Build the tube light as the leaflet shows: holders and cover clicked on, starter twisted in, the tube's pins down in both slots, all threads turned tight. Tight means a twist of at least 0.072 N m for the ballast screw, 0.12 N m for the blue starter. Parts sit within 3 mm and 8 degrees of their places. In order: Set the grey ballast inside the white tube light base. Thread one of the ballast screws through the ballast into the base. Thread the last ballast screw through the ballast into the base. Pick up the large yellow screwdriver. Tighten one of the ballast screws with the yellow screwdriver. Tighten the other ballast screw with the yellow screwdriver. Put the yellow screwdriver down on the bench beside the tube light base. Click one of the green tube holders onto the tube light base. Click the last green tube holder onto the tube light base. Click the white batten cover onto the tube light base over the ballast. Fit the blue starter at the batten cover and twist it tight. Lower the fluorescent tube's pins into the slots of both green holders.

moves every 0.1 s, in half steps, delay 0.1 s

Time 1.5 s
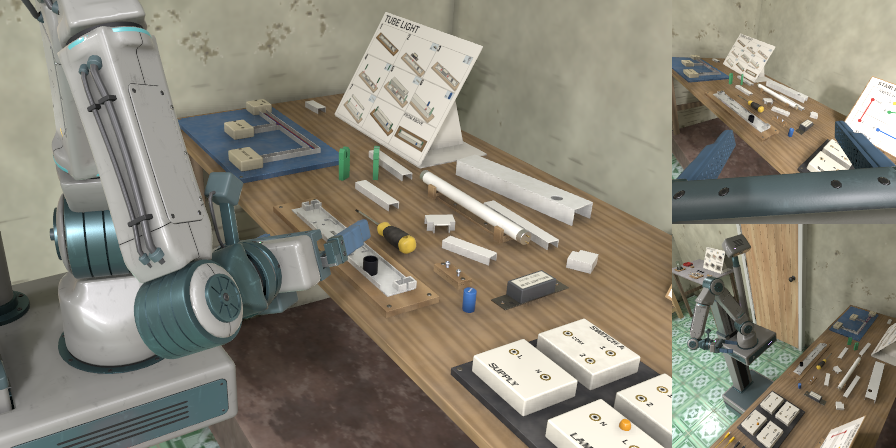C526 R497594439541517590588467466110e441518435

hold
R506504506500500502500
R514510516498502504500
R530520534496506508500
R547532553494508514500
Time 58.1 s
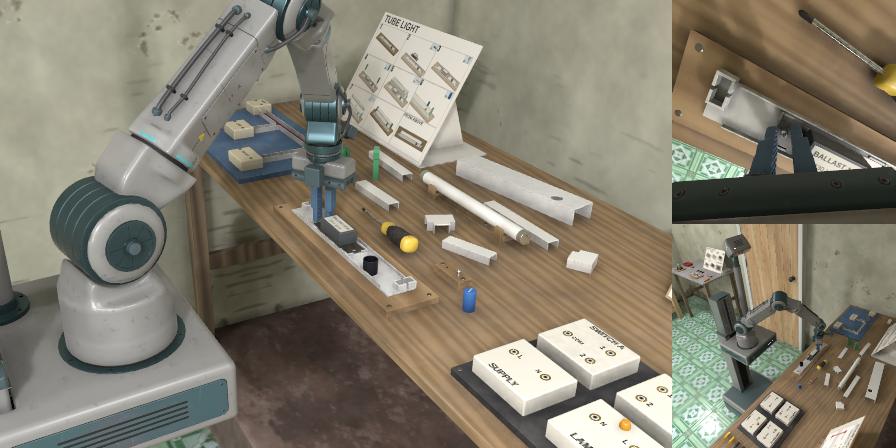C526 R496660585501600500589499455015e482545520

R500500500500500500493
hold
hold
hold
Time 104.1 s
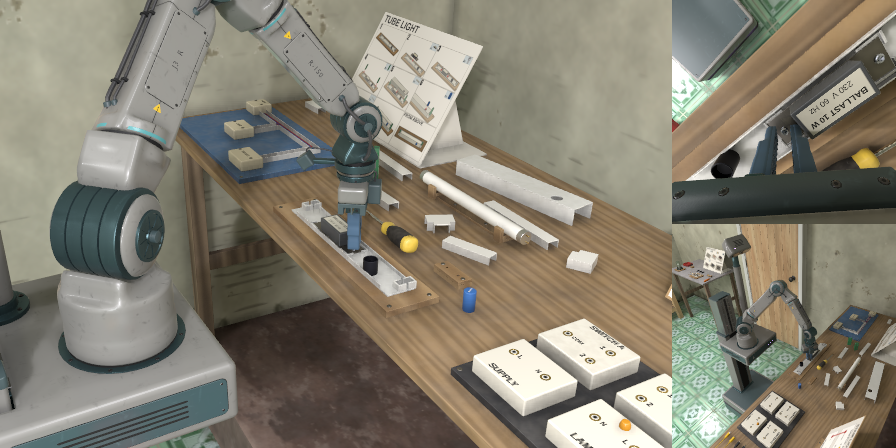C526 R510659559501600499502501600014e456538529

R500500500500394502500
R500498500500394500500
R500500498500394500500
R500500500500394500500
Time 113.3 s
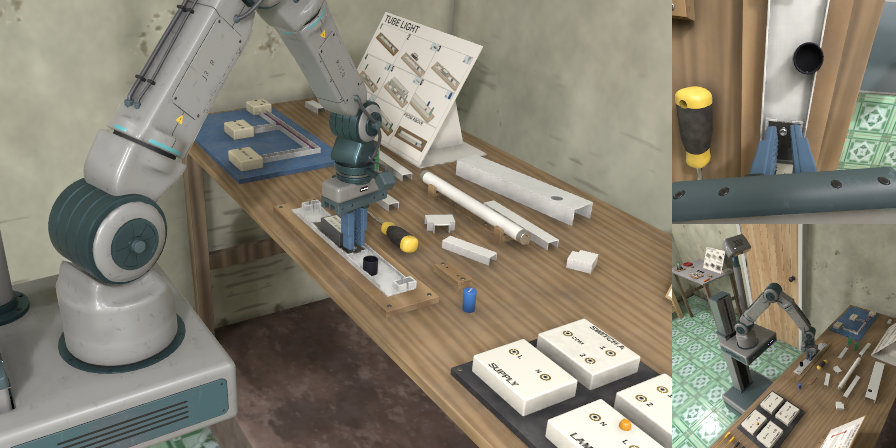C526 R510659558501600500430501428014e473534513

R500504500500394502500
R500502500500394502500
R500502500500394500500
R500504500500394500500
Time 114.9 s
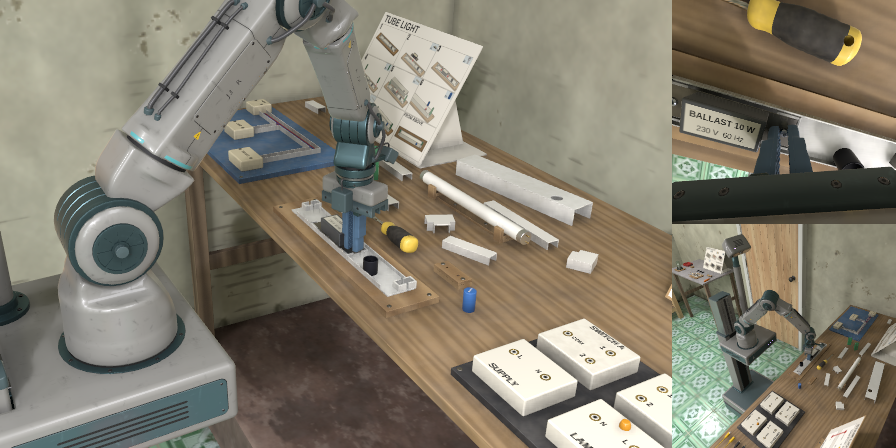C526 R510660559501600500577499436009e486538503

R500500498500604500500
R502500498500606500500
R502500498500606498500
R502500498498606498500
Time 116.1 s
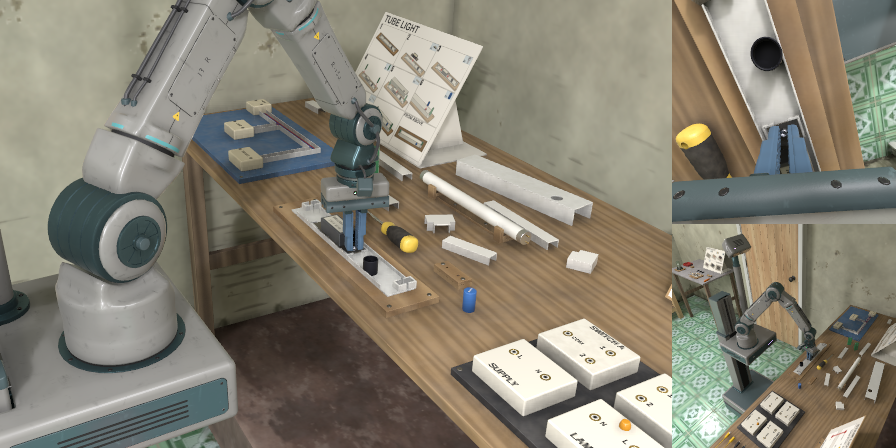C526 R510660559501600501401501484008e469535518

R500500496498606500500
R500500496500606500500e466508530
R500500496500608500500
R500500496500606500500
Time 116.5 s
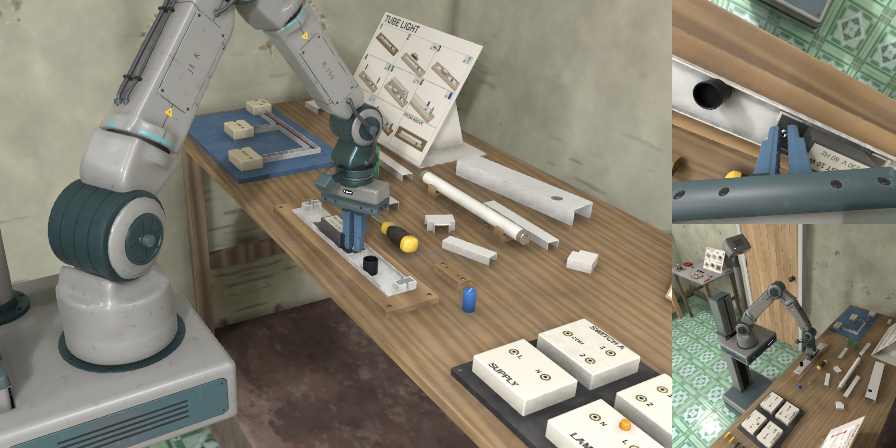C526 R510660559501600501419500559008e463536524

R500500498500606500500
R500500498500606500500
R500500498498606500500
R500500498500606500500
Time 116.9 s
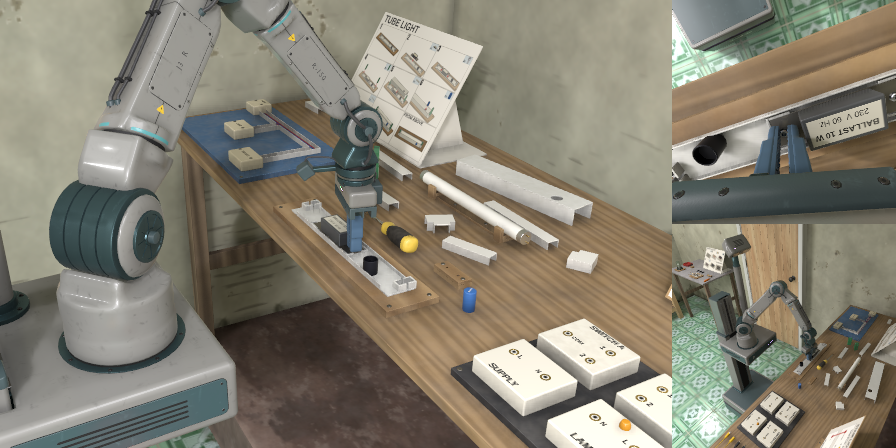C526 R510660559501600501486500599008e457538529

R500500498500608500500e466518530
R500500498500608500500
R500500498500606498500
R500500500500606498500
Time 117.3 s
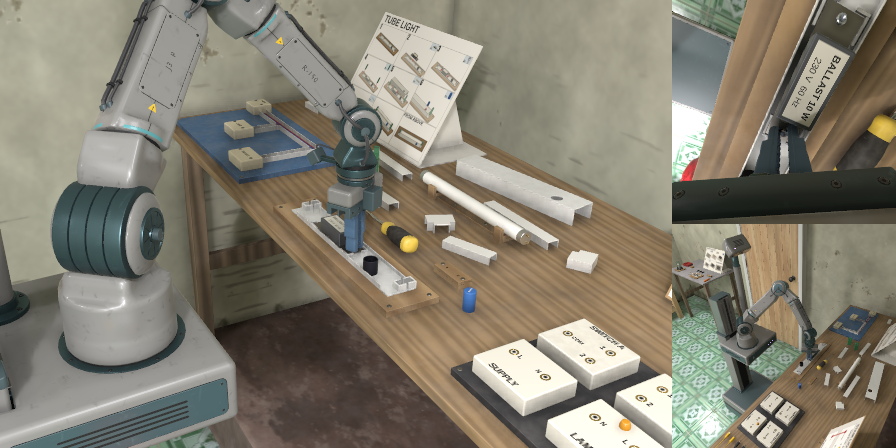C526 R510661559500600500561500579008e450542536

R500500500500606500500
R500500500500606500500e468528530
R500498500500606500500
R500500500500606498500
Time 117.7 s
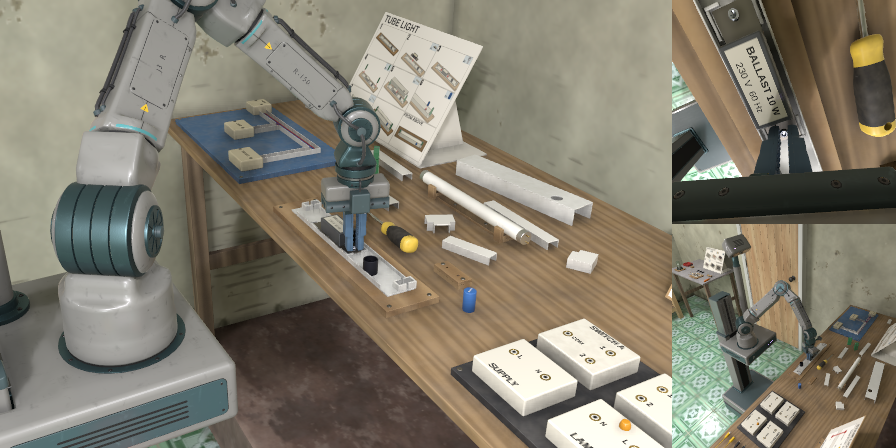C526 R510661558500600500599500512008e443547541

R502500500500606498500
R502500500500600498500e474530524
R502500500500562500500
R502500500502522500500
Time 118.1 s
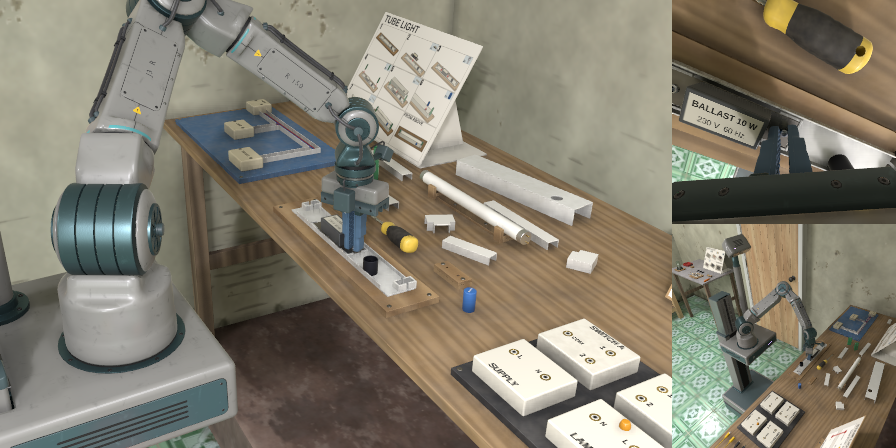C526 R510660558501600500580499440008e438553547

hold
R502500500500500498500
hold
hold
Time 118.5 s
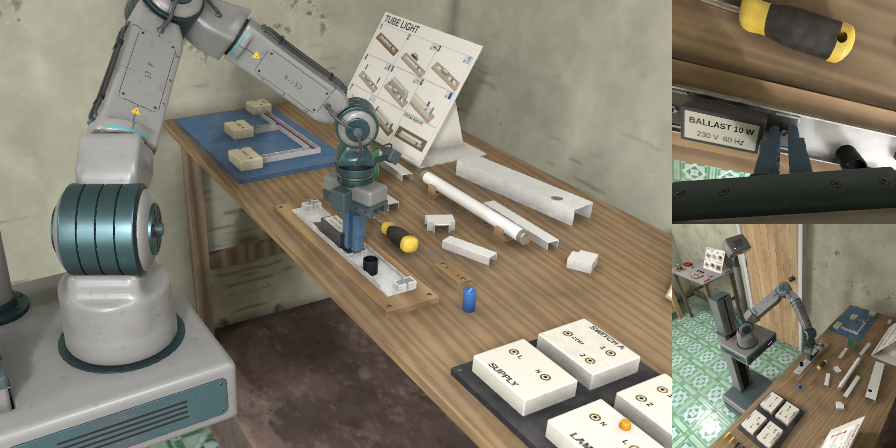C526 R510660558500600500573500431008e437554547

R502500500500498500510
R502500500500492500506
R500498500500456500500
R498494500500414500500e514476482
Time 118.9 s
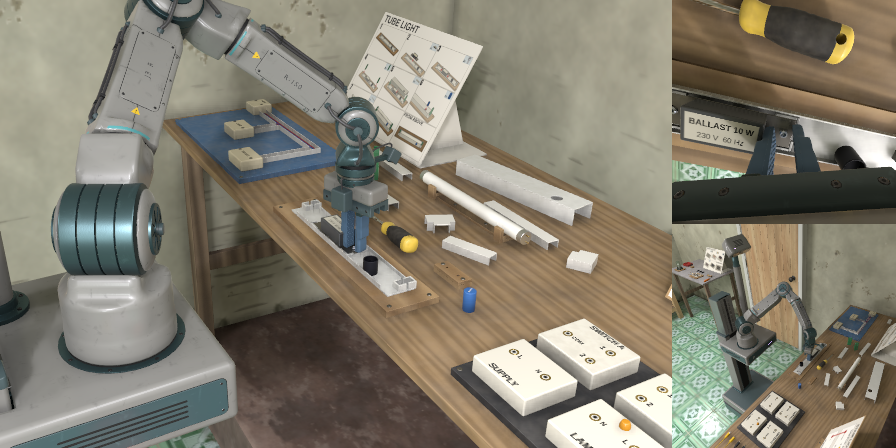C526 R510660559501600500574499433014e437554547

R500492498500396500500
R500494498498392500500
R500496500498392500500
R500496500500394500500
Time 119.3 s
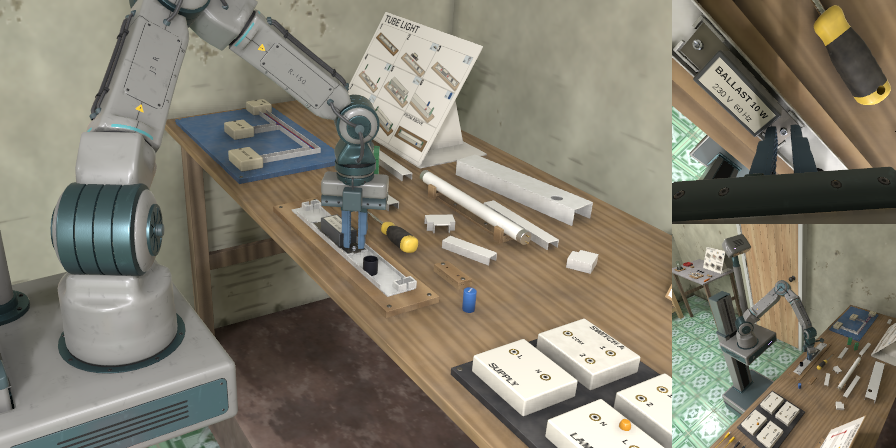C526 R510659558501600500600499496014e441548542

R500498500500394500500
R500500498500394500500
R500500500498394502500e528482476
R500498500498394502500
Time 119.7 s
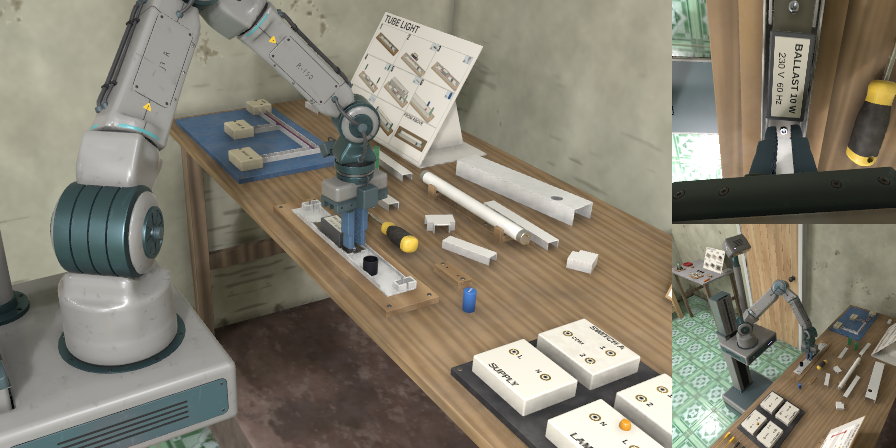C526 R510659558501600500573499569014e448542536

R500500500500394500500
R500500498500394500500
R500500498500394500500e526488476
R500500500500392502500
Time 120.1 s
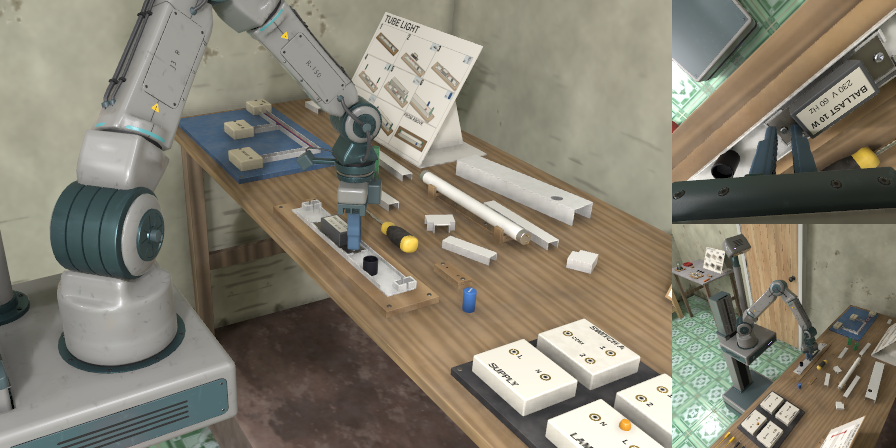C526 R510659558501600500502500600014e454538530

R500500500498392502500
R500498500500394500500
R498500500500394500500
R500500498500394500500
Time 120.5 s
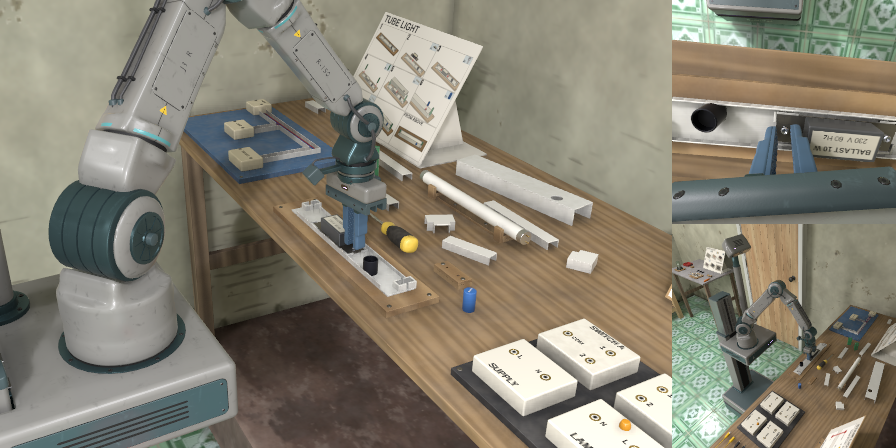C526 R510659559501600500430501571014e461536525

R502500500500394500500
R500500500500394500500
R498500500498394500500e524498480
R500500500498394500500
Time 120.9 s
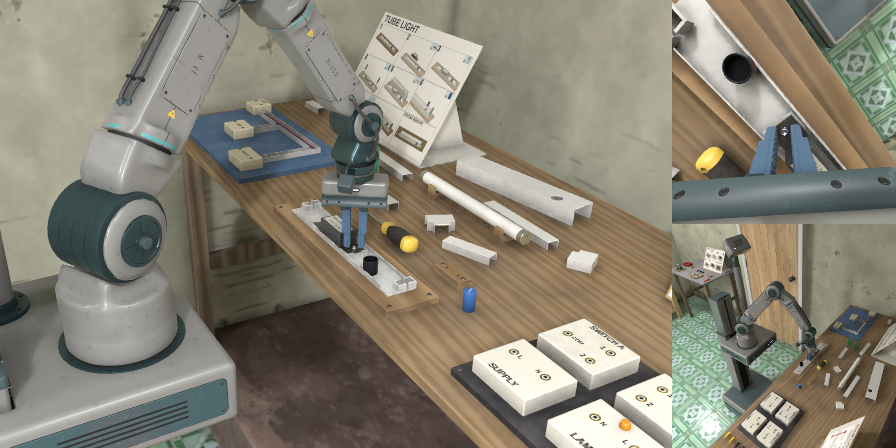C526 R510659559501600500400501500014e467535519

R500500500500394500500
R500500498500394502500
R500500498500394502500e526502478
R500502500500394500500
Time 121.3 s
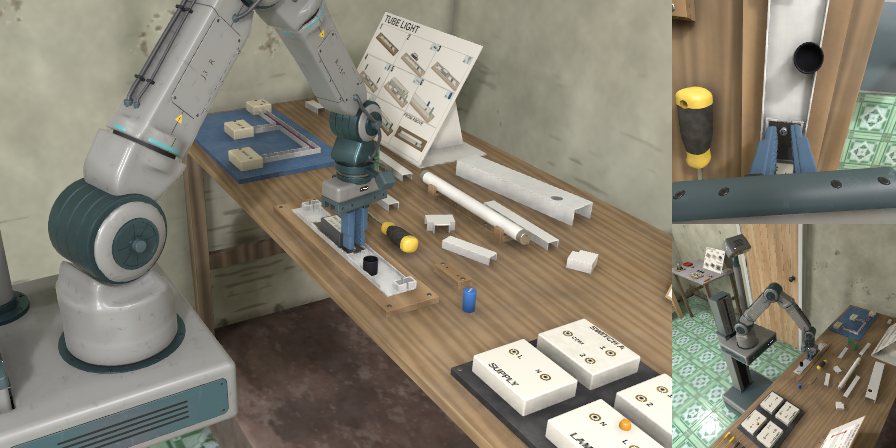C526 R510659558501600500430500429014e473534514

R500504500500394500500
R500502500500394500500
R500502500500394500500
R500504500500394502500
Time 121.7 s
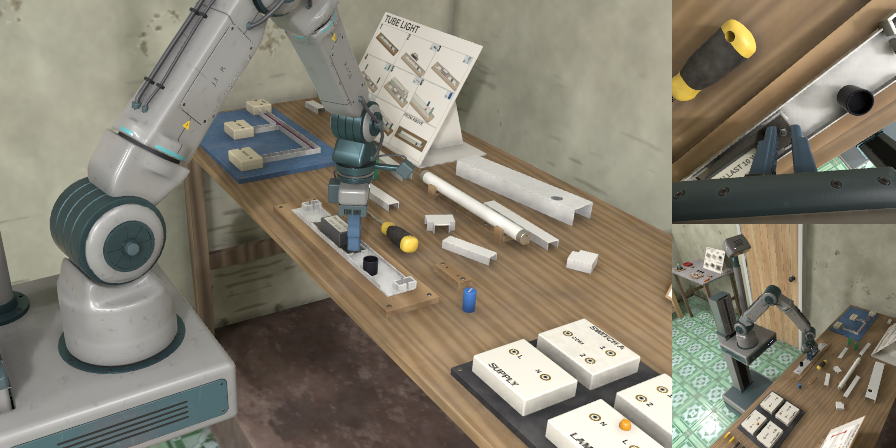C526 R510659559501600500502500400014e479535509

R500504500500394502500
R502504500500400500500e526508480
R500502500500438500500
R498500500500478500500
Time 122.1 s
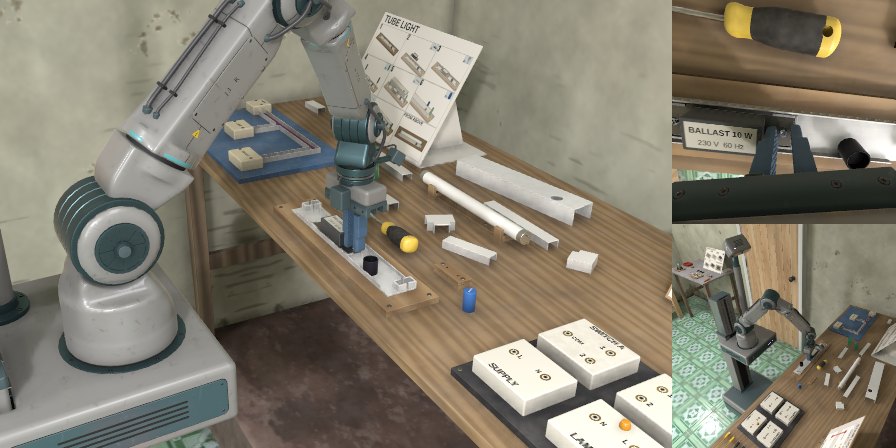C526 R510660558501600500571499430014e486537504

hold
R500500498500500500493
hold
hold
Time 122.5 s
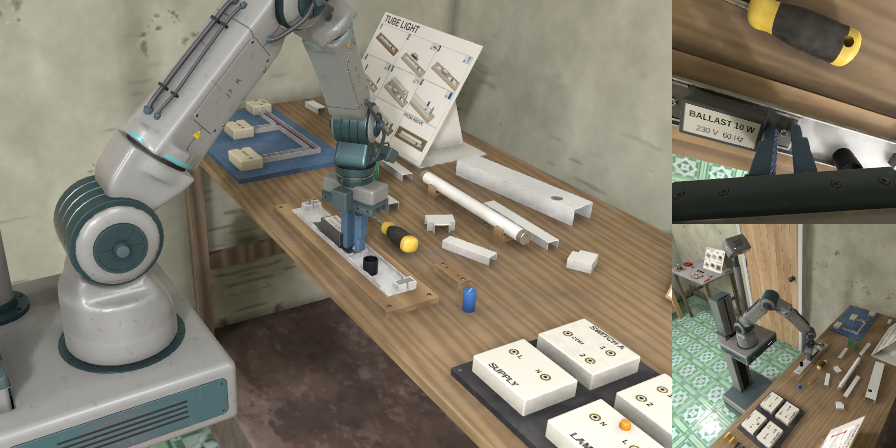C526 R510660559501600500578499437010e486538504

hold
R500500500500508500500
R500500500500544500500
R500500500500584500500
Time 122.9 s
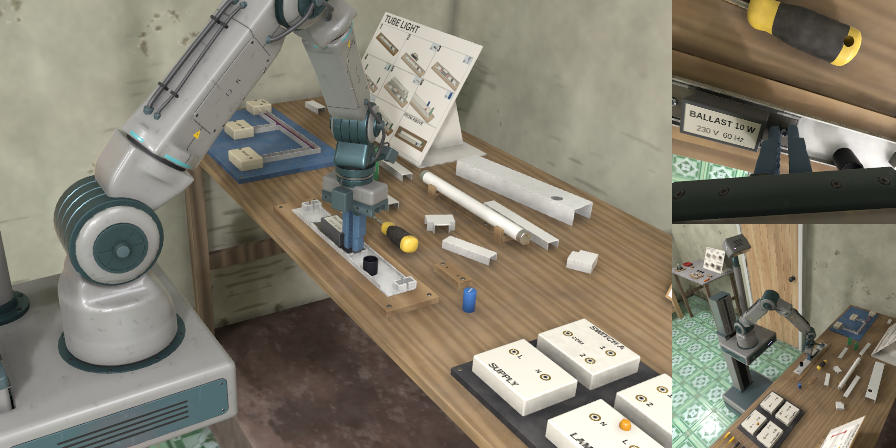C526 R510660559501600500577499436008e486537504

R500500500500604500500
R500500498500608500500
R502500498500606498500
R502500498500606498500e464494530
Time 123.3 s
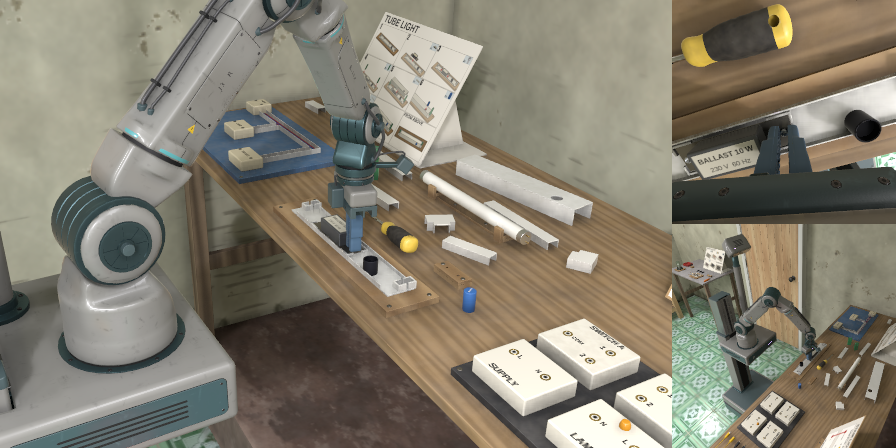C526 R510660559500600500518500402008e481536508

R502500498500606500500
R502500498500606500500
R500500498498606500500
R500500498498608500500
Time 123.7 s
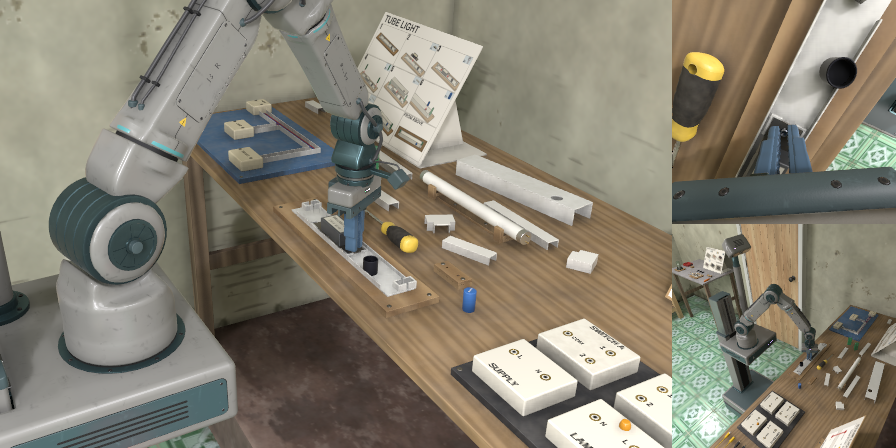C526 R510660559500600501443501418008e475535513

R500500498498608500500
R500500498500606498500
R500500498500606498500e466504530
R500500498500606500500
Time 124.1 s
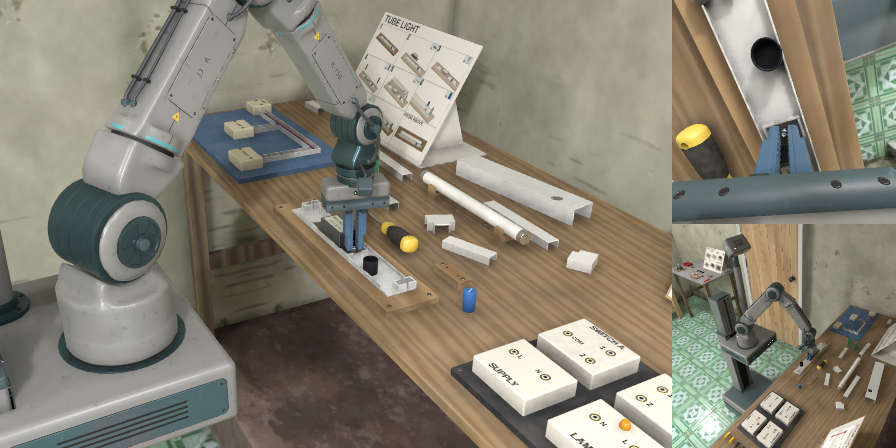C526 R510660559501600500401501484008e469535519

R500500498498606500500
R500500498500606500500
R500500498500606500500
R500500498500606500500e468510530
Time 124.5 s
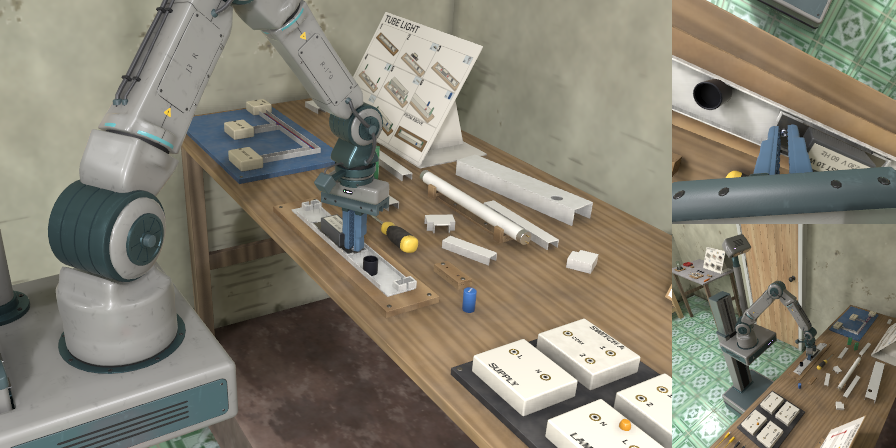C526 R510660559501600500419501559009e462536524

R500500498500606500500
R500500498500606500500
R500500498500606500500
R500500498500606500500
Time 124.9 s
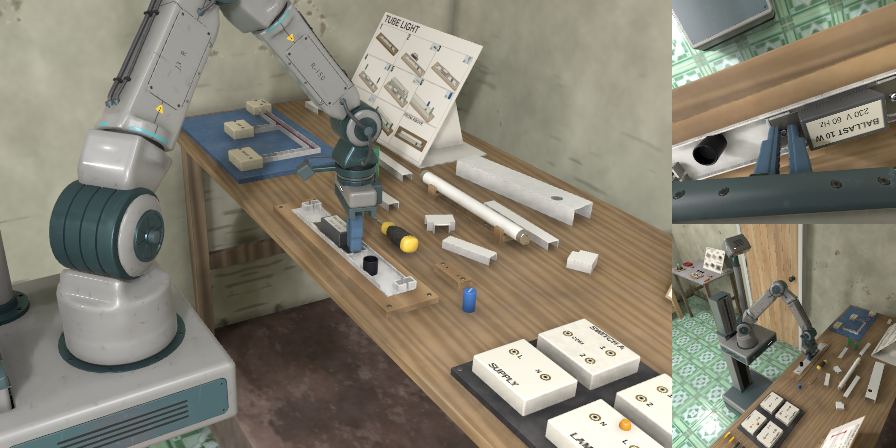C526 R510660559501600500486500599008e456539530

R500500498500606500500e464520532
R500500498500606500500
R500500500500606498500
R500500500500606500500
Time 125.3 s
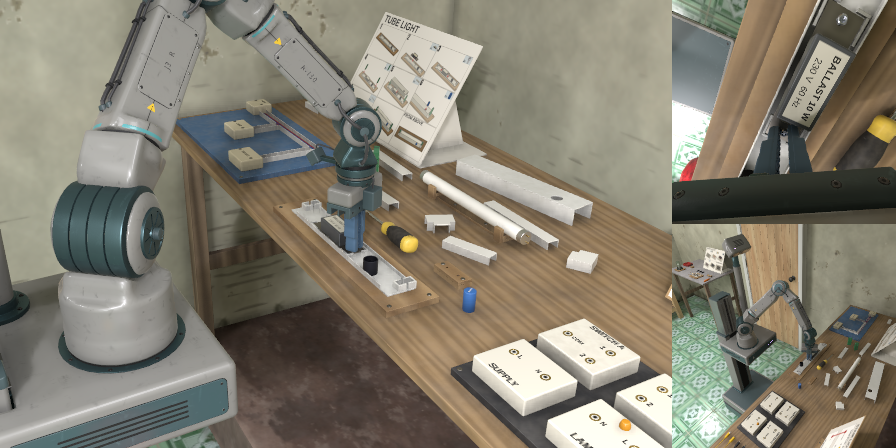C526 R510660559501600500560499580009e449543536

R500500500500608500500
R500500500500608500500
R500500500500606498500e468532530
R502500500500606498500
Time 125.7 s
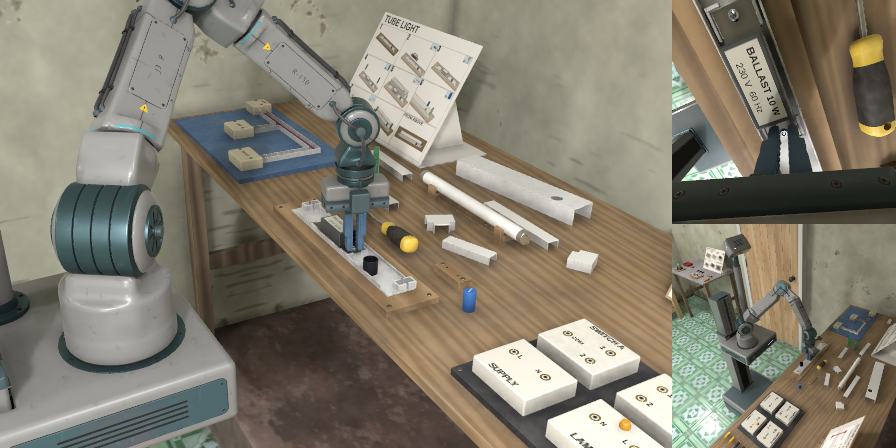C526 R510660558500600500599500512009e443547542

R502500500500606500500
R502500498500598500500
R500500498500562500500
R500500498500524498500
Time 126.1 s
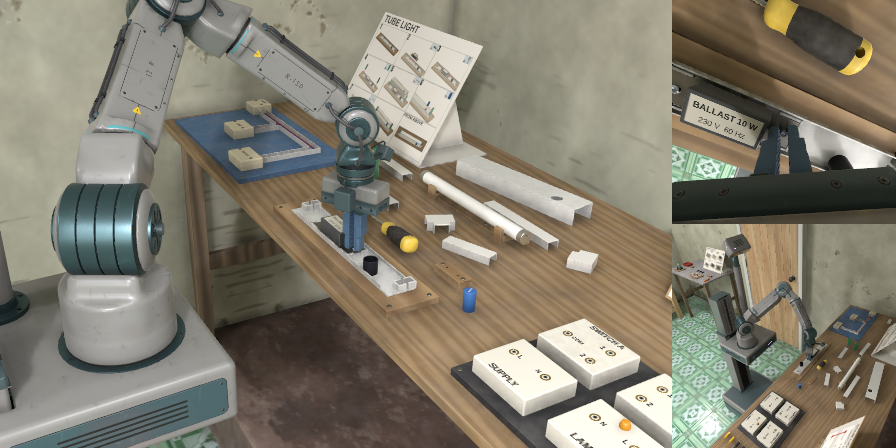C526 R510660559500600500580500440008e437554547

hold
hold
R502500500500500500506
R502500500500492500500
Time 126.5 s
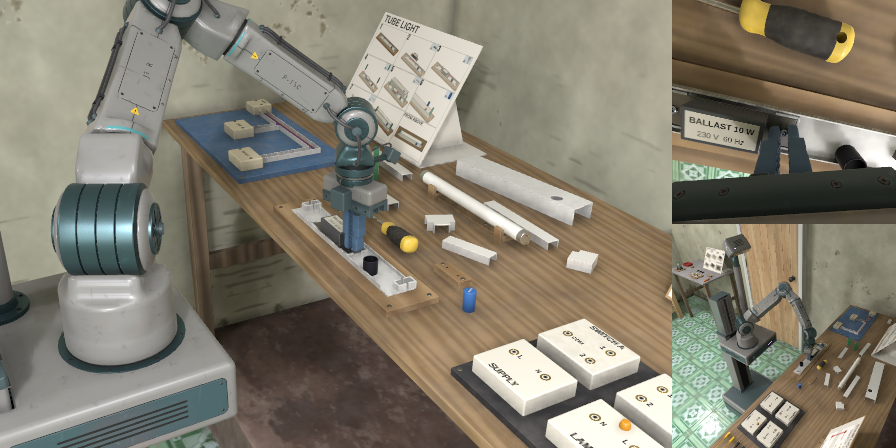C526 R510660559501600500573499432008e436554547

R500498500500456500500e506490492
R498494500500416500500
R500492500498396500500
R502492498498392500500
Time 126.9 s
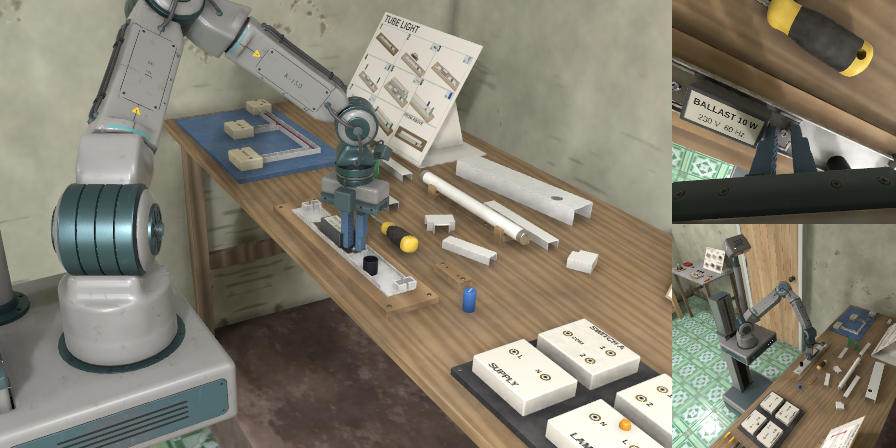C526 R510660559501600500591499458014e438552546

R500496500500394500500e524472476
R500498500500394502500
R498498500498394502500
R500498500500394500500
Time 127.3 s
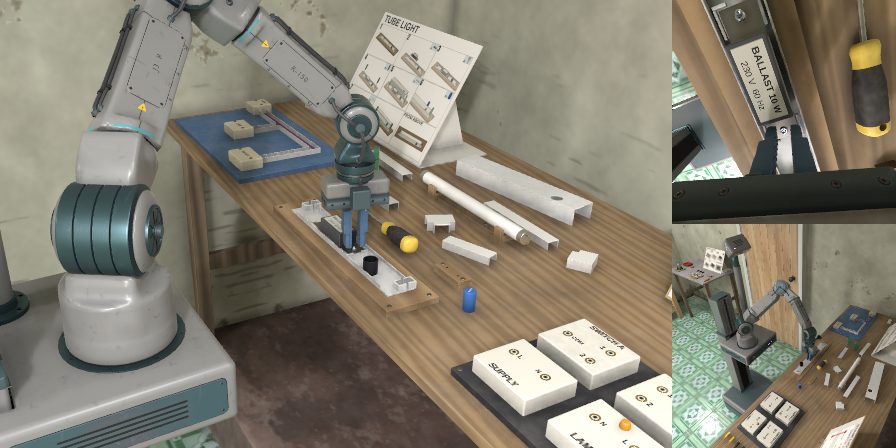C526 R510659558501600500594499535014e444546540

R500500498500392500500
R500500498500392500500
R500500500500394500500
R500500500498394500500e526488476
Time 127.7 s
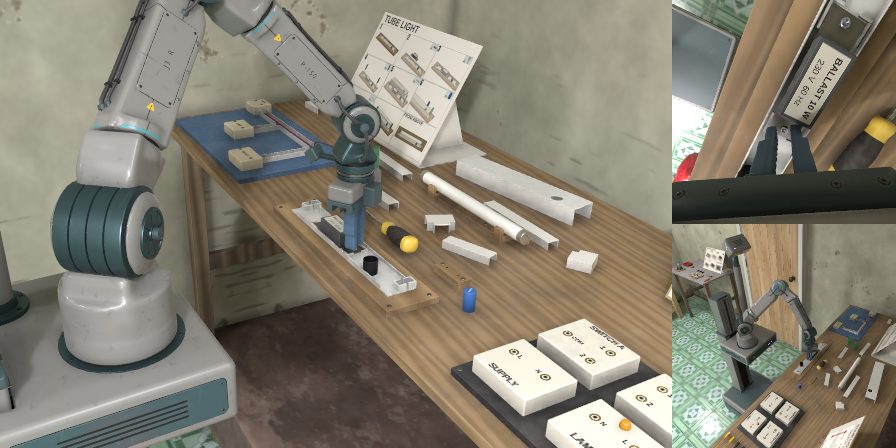C526 R510659558501600500540500592014e451540534

R500500500498394500500
R500498500500394502500
R500498498500394502500
R500500500500394500500
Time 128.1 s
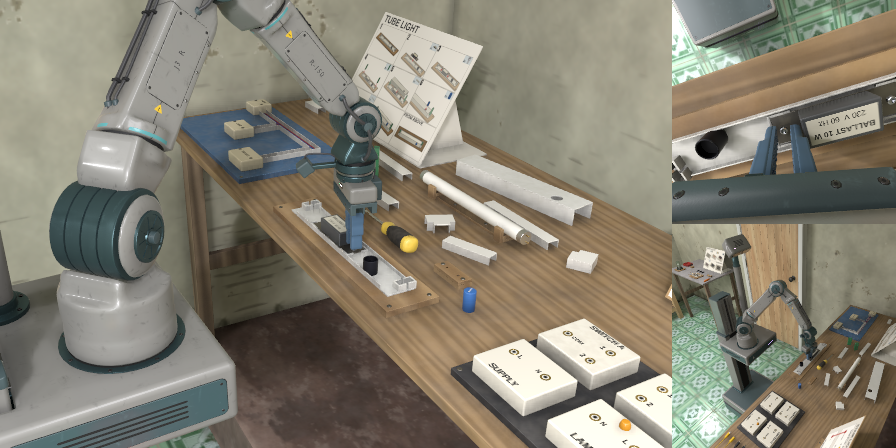C526 R510659559501600500463500593014e457537528

R498500500498394500500e524492480
R500500500498394500500
R500500500500394500500
R500500500500394502500
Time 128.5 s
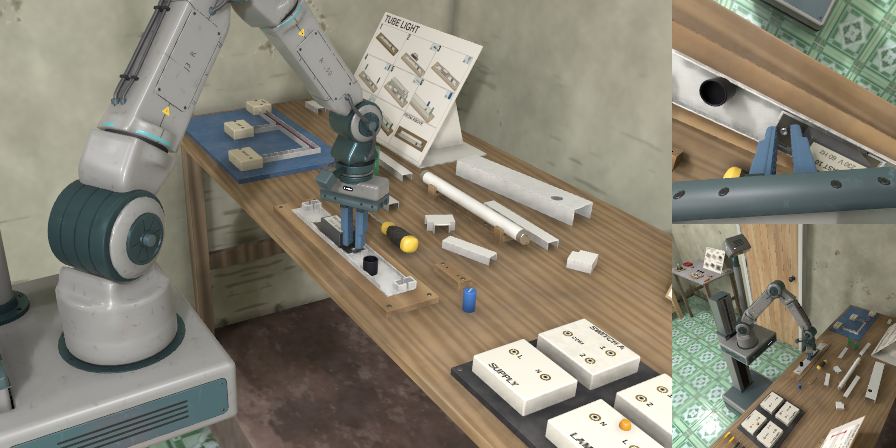C526 R510659559501600500408501539014e463535523

R500500498500394502500
R500500500500394500500e524498478
R500500500500394500500
R500500500500394500500
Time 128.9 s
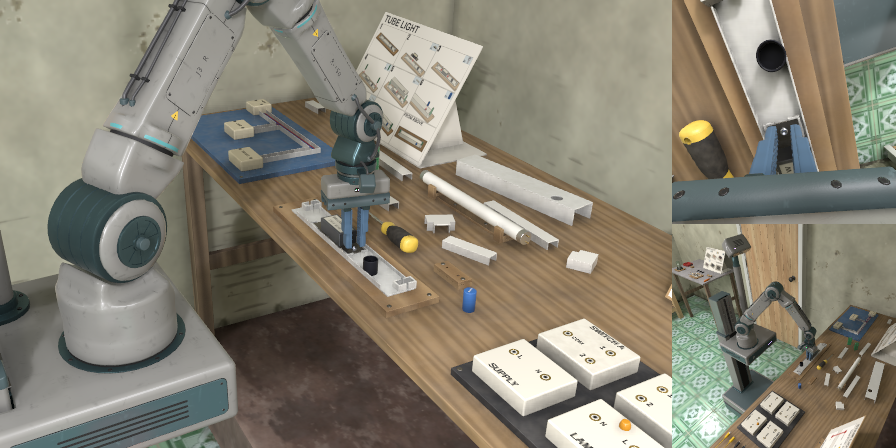C526 R510659559501600500408501462014e469534517

R502502498500394500500
R500502498500394500500
R498502500500394500500e526504480
R500502500500394502500
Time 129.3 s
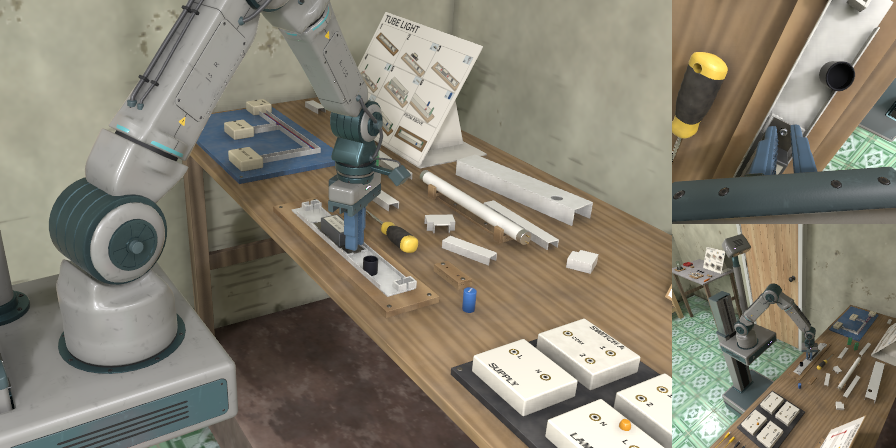C526 R510659558501600500463500407014e476535512

R500504500500392502500
R500504500500392500500
R500504500500394500500
R500504500500402500500
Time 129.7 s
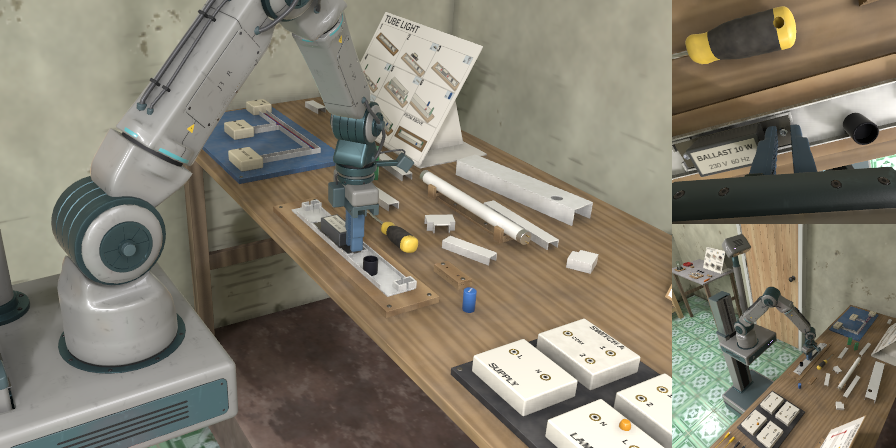C526 R510660559501600500541500409014e482536507

R502502500500438500500
hold
hold
R500500498500500500494
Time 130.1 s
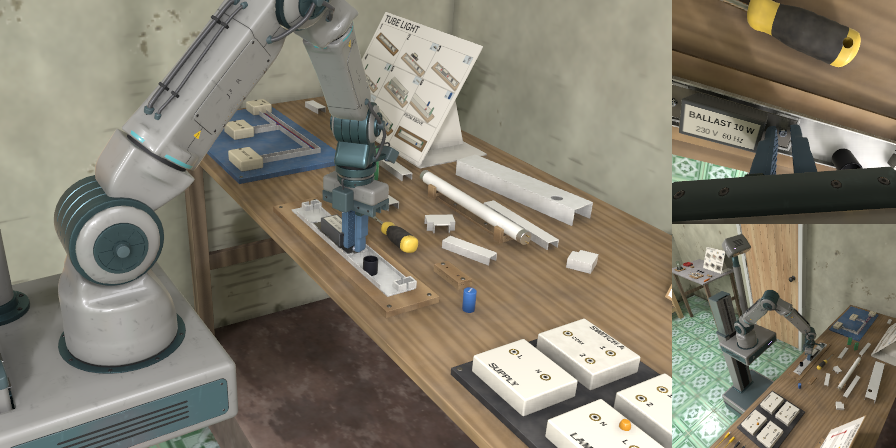C526 R510660559501600500578499437014e486538504

R500500498
hold
hold
R500500500500508500500
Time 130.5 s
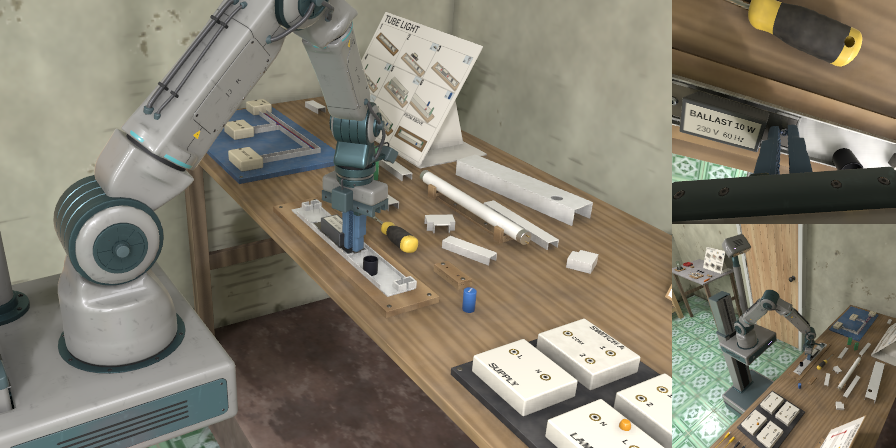C526 R510660559501600500578499438008e486538504

R500500500500544500497
R500500500500584500500
R502500500500604500500
R502500500500608498500
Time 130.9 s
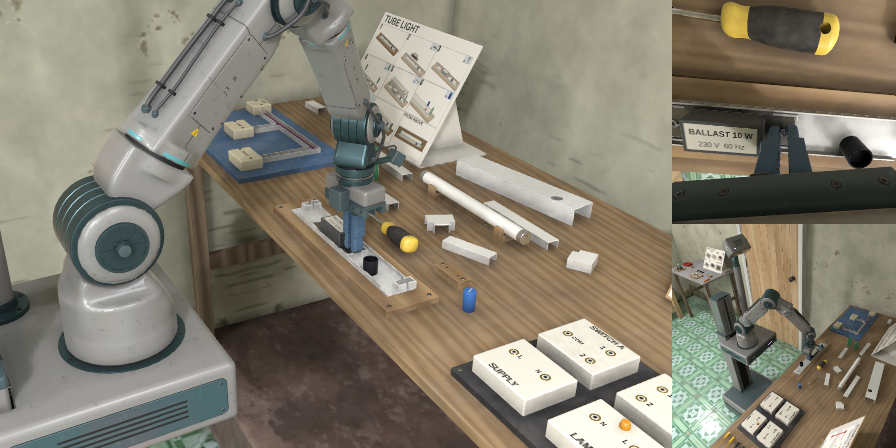C526 R510660559501600500555500416008e484537506

R502500498500606498500
R502500498500606500500
R502500498500606500500
R502500498498606498500
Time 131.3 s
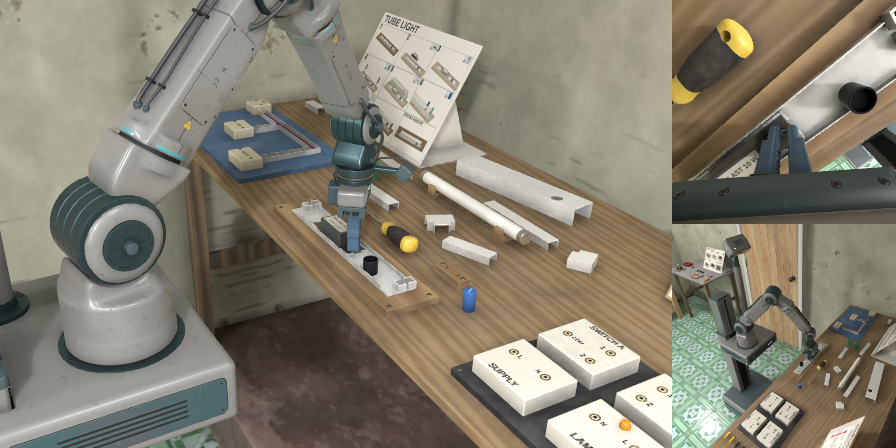C526 R510660559500600500479500402008e478536510

R502500498498608498500e464498532
R502500498500608500500
R502500498500606500500
R500500498500606500500
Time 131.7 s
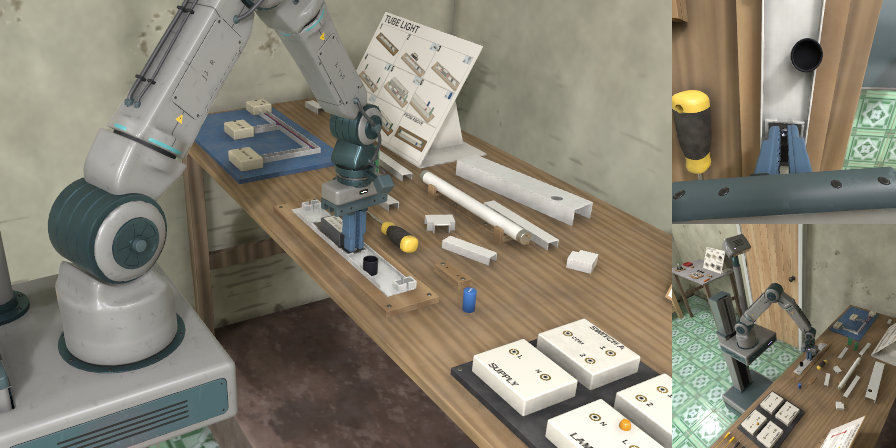C526 R510660559501600500415501447008e472535516

R500500496498606498500
R500500496498606498500e464504530
R500500496500606500500
R500500498500606500500
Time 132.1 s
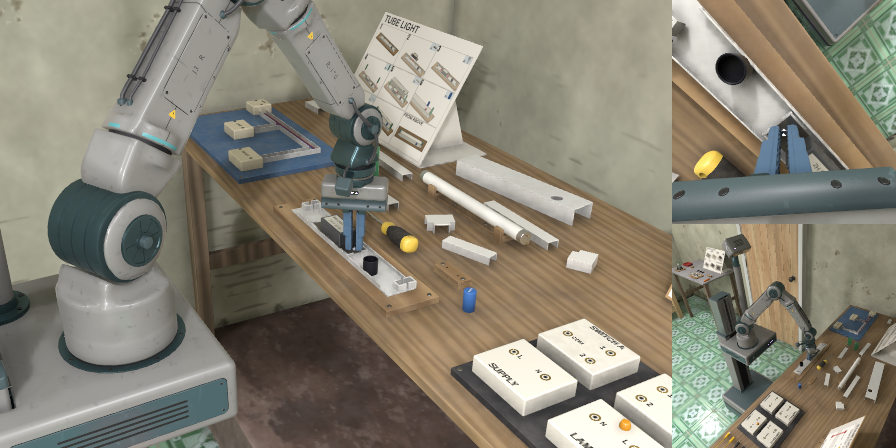C526 R510660559501600500403501523008e466536521

R500500498500608500500
R500500498500608500500
R500498498500606500500e466512532
R500498498500606500500
